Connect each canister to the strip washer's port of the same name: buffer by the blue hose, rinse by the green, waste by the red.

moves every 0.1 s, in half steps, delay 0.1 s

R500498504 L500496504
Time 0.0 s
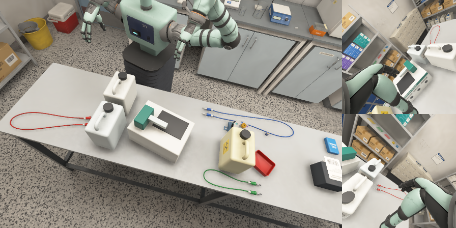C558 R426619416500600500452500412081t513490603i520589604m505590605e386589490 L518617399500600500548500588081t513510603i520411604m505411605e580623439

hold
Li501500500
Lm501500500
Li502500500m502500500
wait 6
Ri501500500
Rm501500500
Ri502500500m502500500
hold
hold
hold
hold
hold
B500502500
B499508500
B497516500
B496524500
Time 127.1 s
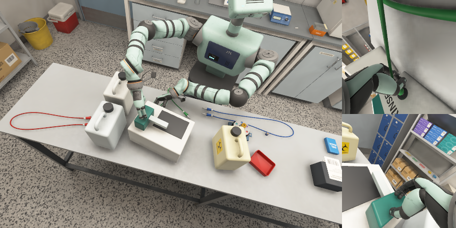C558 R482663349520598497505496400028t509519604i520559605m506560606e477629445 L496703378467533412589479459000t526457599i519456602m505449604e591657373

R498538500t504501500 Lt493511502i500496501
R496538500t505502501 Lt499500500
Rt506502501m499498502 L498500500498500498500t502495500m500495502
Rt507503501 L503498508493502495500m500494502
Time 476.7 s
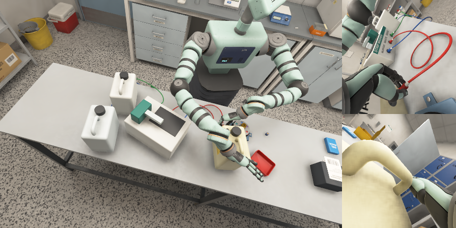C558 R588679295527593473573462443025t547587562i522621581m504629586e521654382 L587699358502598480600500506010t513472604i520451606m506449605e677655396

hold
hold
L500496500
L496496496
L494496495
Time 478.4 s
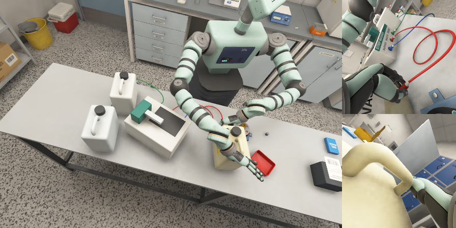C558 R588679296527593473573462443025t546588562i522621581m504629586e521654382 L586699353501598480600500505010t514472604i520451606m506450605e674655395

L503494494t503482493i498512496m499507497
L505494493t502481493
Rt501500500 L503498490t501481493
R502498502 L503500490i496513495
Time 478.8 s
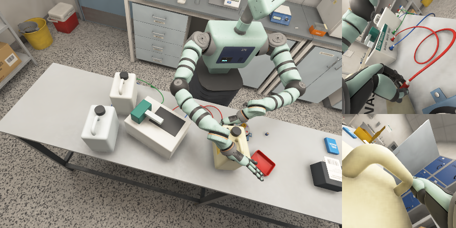C558 R588679296527592473573462443025t547587562i522621581m504629586e521654382 L586699352501598480600500505009t516472604i522450606m505450604e673655395

L502498500500500500500
Lt498482493
Rt499500500
hold
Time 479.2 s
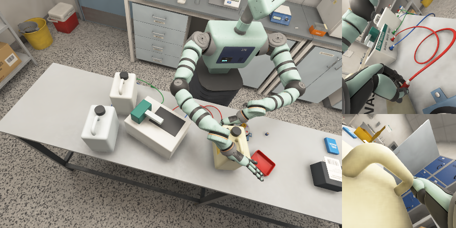C558 R588679296527593473573462443026t548587562i522621581m504629586e521654382 L586699352501598480600500505009t516472604i521450606m505450604e673655395

hold
Lt497482493m500506498
Rt498501500 L504498498
L506498499498498502500
Rt501500500 L508500501
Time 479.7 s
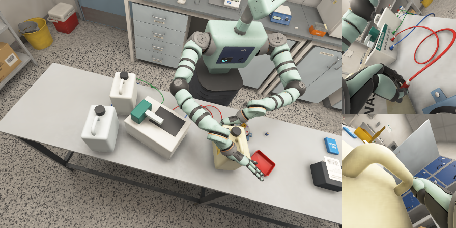C558 R588679296527592473573462443025t546587562i522621581m504629586e521654382 L586699352501598480600500505009t515471604i521450606m505450604e673655395

L508502499
Rt502499500 L507500495
L505498493
L503498494
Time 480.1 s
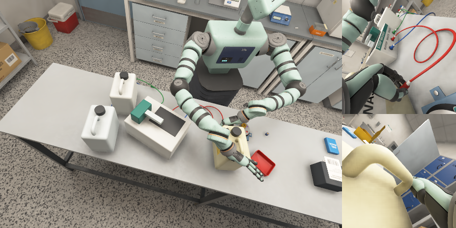C558 R588679296527593474573462443025t546588562i522621581m504629586e521654382 L587699352501598480600501506009t514471604i521451606m505449605e674656395

L503498494
L503498494
L503496494t497483493m499508497
L503496494
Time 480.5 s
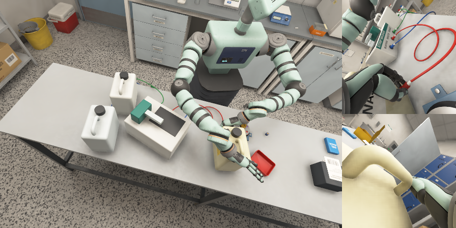C558 R588679295527593476573464442024t544588562i522621581m504629586e521654381 L587699351501598480600500506008t514471604i521451606m505449605e674656395

Rt505498500
L502502498t500493498i499507497m500504498
Lt499499500i499504498m500501499
R503500506t506498500
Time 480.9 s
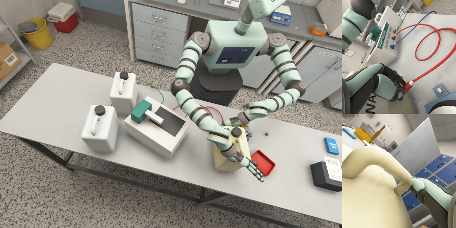C558 R588678295527593476573464442024t544588562i522621581m504629586e521654381 L587698350501598480600501506003t512468603i520454605m505451604e673656395

Lt499499500i499503499
R504498504t506497500 L504500500t500499500i500502500
R502498500 L504498500t500500499i501500500m500499500
R502496498 L504492502t500501500i500499500
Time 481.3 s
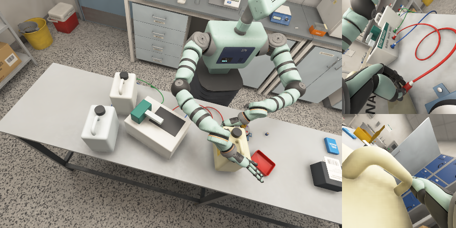C558 R588678295527593476573464442025t546587562i522621581m504629586e522654381 L587698350501598480600500506004t511469603i520453605m505451604e673655395

R504494498t504498500 L501486506t501500500
R504492502t505498500 L501480512498504500500t500501500
Rt502499500 L504476519496508500500t500502501i500497500m500499501
Rt501500500 L506478521492512501500t500509501i500491500m500492501
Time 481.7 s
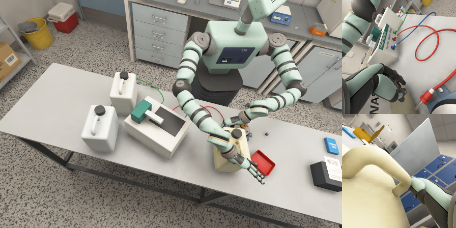C558 R588678293527593475573463442027t549586563i522621581m504629586e523654381 L587696351501598479600500504006t512469603i520452605m505450604e674654395

L505482523490518501500t501511501i500488500m500490501
L505486523490520501500t501508501i500493500m500493500
Rt503499500 L506488517492516501500t501510501i500492500m501492500
Rt501500500 L505492511496508500500t500513500i500489500m501489500
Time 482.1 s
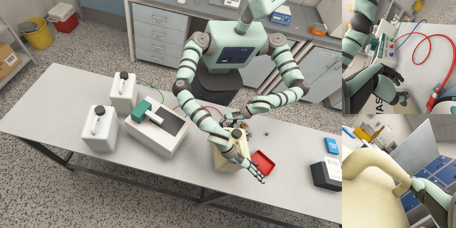C558 R588678294527593474573463443026t549586563i522621581m504629586e523654381 L588692355497596472600501491025t512479604i520442605m505441605e677654396

L502496504498502500500t500517500i500484500m500484500
Rt498501500 Li500487500
hold
L502498504
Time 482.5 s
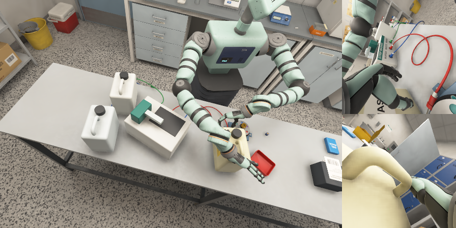C558 R588678294527593474573462443026t550586563i522621581m504629586e523654381 L588692355496595470599500489057t512495604i520426605m505426605e678654396

Rt498501500
Rt499501500 Lt500502500i498497500m500507499
Rt498501500 Lt500506500i496492500m499522490
Lt500511500i494489499m499536471
Lt500511499i494490498m500530465
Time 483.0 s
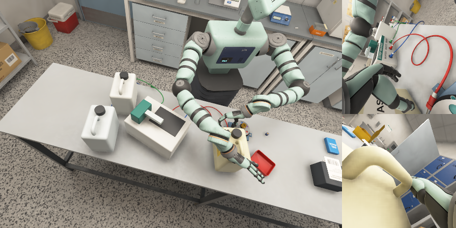C558 R588678294527593473573462443026t548587562i522621581m504629586e523654381 L588692355496595470599500489059t512499604i519421606m505434603e678654396

Rt501500500 Lm501516473
Lm501504487
Rt499500500 Lm501502494
Rt498501500 Lm500500495
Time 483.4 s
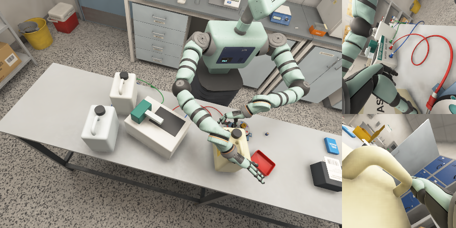C558 R588678294527592473573462443026t548587562i522621581m504629586e523654381 L588692355496595470599500489060t512510603i513412604m505463568e678654396

Rt497501500 Lm500500496
Rt496502500
Rt499500500
Rt501500500
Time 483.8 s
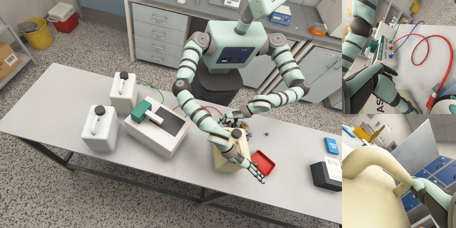C558 R588678294527592473573462443025t545588563i522621581m504629586e523654381 L588692355496595470599500489060t512510603i513411604m505463563e678654396

Rt503499500
Rt503499500
Rt502499500
hold
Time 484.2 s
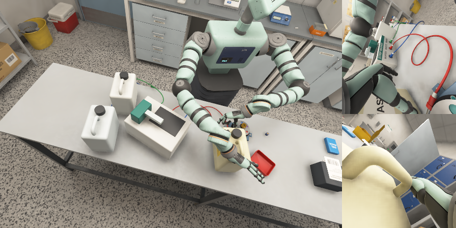C558 R588678294527592473573462443026t548587562i522621581m504629586e523654381 L588692355496595470599500489060t512510603i513411604m505464563e678654396

Rt498501500
R502494504 L501494506
R502482502 L498482518
R500466502 L495470530
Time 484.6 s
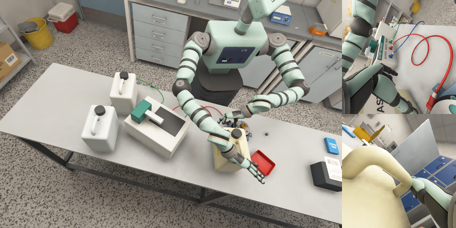C558 R588678293527593474573462443025t547587562i522621581m504629586e523654381 L588692355496595470599500489060t512510603i513411604m505464563e678654396

R501450510t501500500 L494464536
R501434522502502500500 L492464533
R499430540506506501500 L495474526
R496436554510510499500t498501500 L498482518
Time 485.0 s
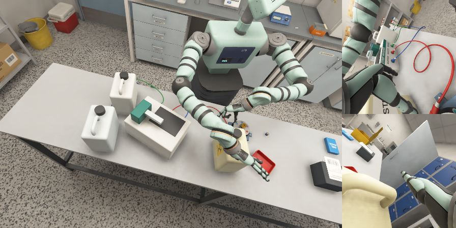C558 R588668295527593474573463442026t548587562i522621581m504629586e521649381 L587685362496595470599500489060t512510603i513411604m505464563e679649396

R493452562518514500500t497501500 L499490512
R490462565524520501500
R490470565528524501500t499500500
R488474565530524501500t501499500e474452519
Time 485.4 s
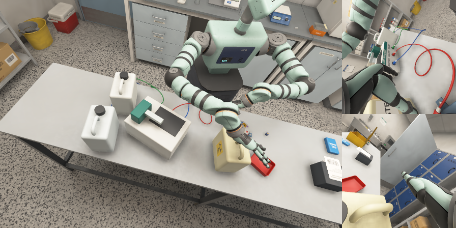C558 R586657308524595482565471430025t545588562i522621581m504629586e512639384 L586683364496595470599500489060t512510603i513411604m505464563e679648396

R488474567530524499500
R488474567528524499500
R489476561526522501500t501500500
R492478553524520501500
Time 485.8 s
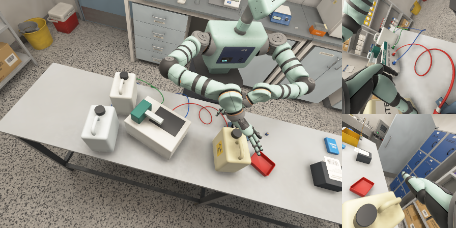C558 R583652323523597499550487414025t546587562i522621581m504629586e506629389 L586683364496595470599500489060t512510603i513411604m505464563e679648396

R495482540518514500500
R497490524512508501500
R499494512
hold
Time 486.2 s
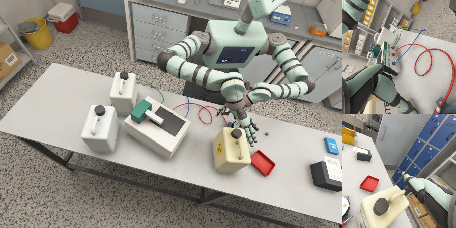C558 R581649332523597509540500408025t547587562i522621581m504629586e504624392 L586683364496595470599500489060t512510603i513411604m505464563e679648396

hold
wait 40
Li501499500
Li502499500m499499509
Li505500501m499491528
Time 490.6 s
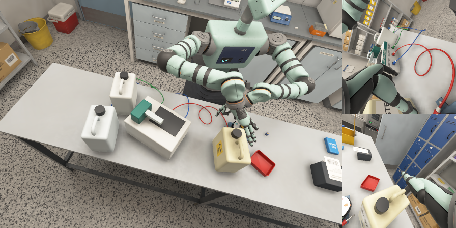C558 R581649332523597510540500408025t547587562i522621581m504629586e503624392 L586683364496595470599500489061t512510603i513411604m505464563e679648396

Li506500501m499467540
Lm501450532
Lm501457515
Li501500500m501474502
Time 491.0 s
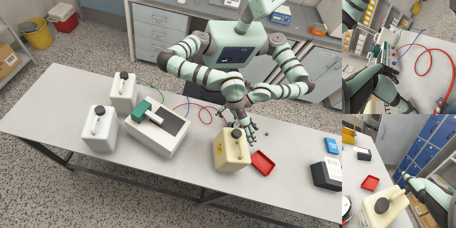C558 R581649332523597510540500408025t547587562i522621581m504629586e503624392 L586683364496595470599500489079t512510603i519411604m504427606e679648396

hold
hold
L507500511502494498500t500495501i501505501m500507500
L512502521502488496500t500490501i500511501m500512500
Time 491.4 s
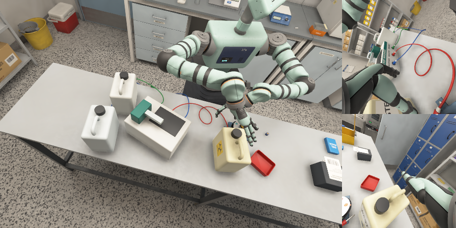C558 R581649332523597510540500408025t547587562i522621581m504629586e503624392 L586684364497595471599500490081t512510603i520412605m505411605e679648396

L517504530502482496500t500487501i500511500m500512500
L520506535505478494500t500488500m500512500
L520506537507476495500t500489500i500506499m500512500
L518506534507478495500t500489500i500510500m500512500
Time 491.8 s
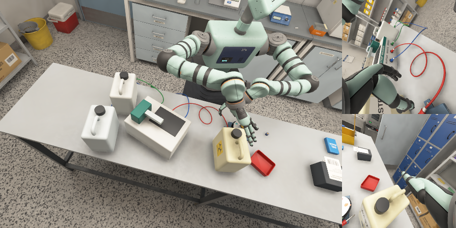C558 R581649332523597510540500408025t547587562i522621581m504629586e503624392 L590685370504596473600497504058t512496605i520425606m505426605e682645396

L517510528505482494500t500488500i500511500m500512500
L516514522502486496500t500489500i500511500m500512500
L511518513502494498500t500490500i500512500m500505500
L509524505t500492500i500506500m500506500
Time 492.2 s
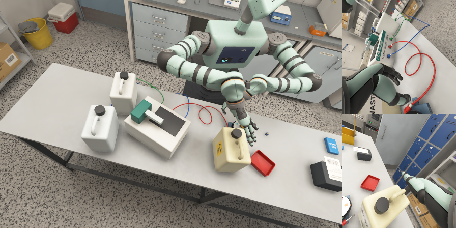C558 R581649332523597510540500408025t547587562i522621581m504629586e503624392 L593688376510597477598494517031t512483605i520438606m505441606e685643397

L510526501t500496500i500506500
L508526501t501500500i500502500m500501500
L508524501t501495499i500505499m500503499
L508526501t500498500i500501500m500501500
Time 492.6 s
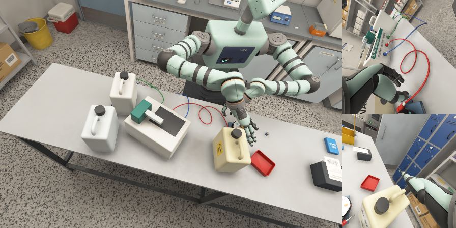C558 R581649332523597510540500408025t547587562i522621581m504629586e504624392 L595695376510597478598493517021t513478605i520445606m505444606e686647398

L508524503t500494499i500503499m500504499
L508522503t500501500i500499500m501500500
L506514503t500501500m500499500
L504508500
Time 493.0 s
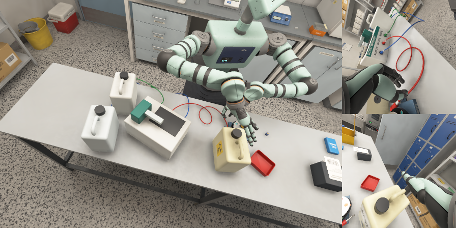C558 R581649332523597510540500408025t547587562i522621581m504629586e503624392 L597701376511597478598493517015t513474604i520446605m505446605e687651398

hold
hold
hold
L502508504500498500500
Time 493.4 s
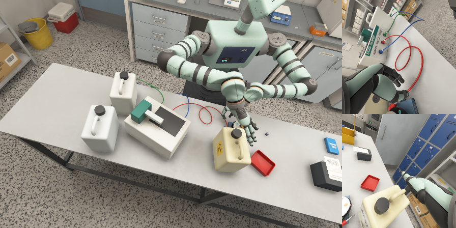C558 R581649332523597510540500408025t547587562i522621581m504629586e503624392 L597701375511597478598493517018t513476604i520446605m505445605e687652399

L502518504
L502522502
L502524502
L500522504
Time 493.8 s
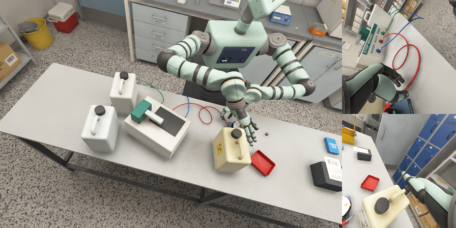C558 R581649332523597510540500408025t547587562i522621581m504629586e503624392 L597706376511597478598493517018t513476604i520446605m505445605e687655399

L500516504
L502510502
L502506502
hold
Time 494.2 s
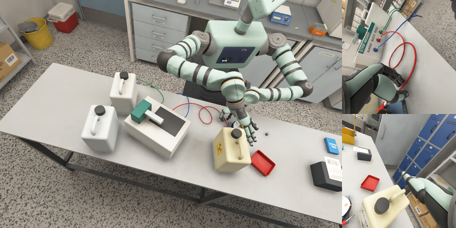C558 R581649332523597510540500408025t547587562i522621581m504629586e504624392 L597710376511597478598493517018t513476604i520446605m505445605e687658399

hold
Lt500498500i501501500m500503500
Lt500496500i501503500m500505500
Lt500496500
Lt500496500i500504500m500505500
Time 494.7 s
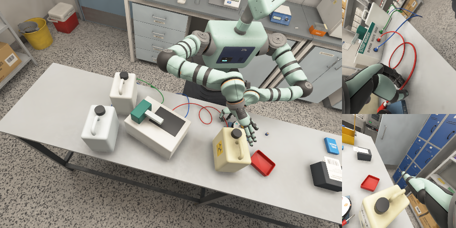C558 R581649332523597510540500408025t547587562i522621581m504629586e504624392 L597710376510597478598493517013t513473604i520447605m505448605e687658399

Lt500496500i500504500m500505500
Lt500496500i500504500m500505500
Lt500496500i500504500m500505500
Lt500496500i500504500m500505500
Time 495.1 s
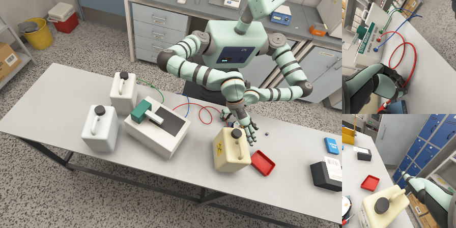C558 R581649332523597510540500408025t547587562i522621581m504629586e504624392 L597710376510597478598493517004t513469605i520452605m505454606e687658399

Lt500495500i500504500m500506499
Lt500494500i500505500m500507499
Lt500497500i500506500m500507499
Lt500497499i500507499
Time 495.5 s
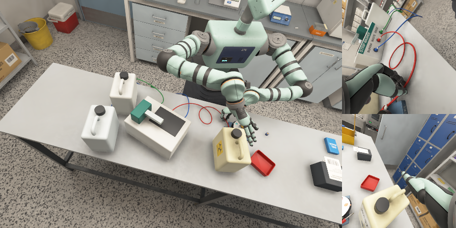C558 R581649332523597510540500408025t547587562i522621581m504629586e504624392 L596710376510597478598493517002t513470606i521454606m506456607e687658399

Li499507498m500503498
Lt500488497i498504499m499505497
Lt501483495i498504498m499507496
Lt501481495i498505498m499509496
